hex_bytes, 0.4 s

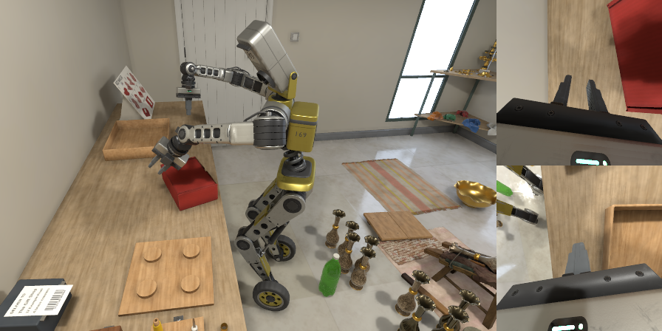R -282 520 1330, -2 97 -26, -91 -13 -40, 0. L -310 542 846, -66 73 18, 74 68 0, 30. Base. Camera 706, 2 53 85, 100 -3 0

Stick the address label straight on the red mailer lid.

7D67EB8A4800800800FF87E887187A800800800BAB800800800
